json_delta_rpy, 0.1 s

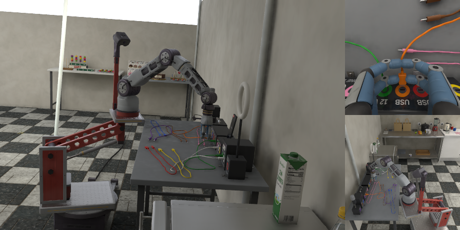R 677 -543 846, -2 -2 -100, 25 97 -3, 0, tips 19 -7 130, 18 4 130, -18 13 130, -18 -15 130. Base. Camera -95 -2401 1420, 28 94 -21, 96 -27 7

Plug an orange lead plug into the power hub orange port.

{"arm": {"position": {"x": 2.2, "y": -0.4, "z": -0.3}}}
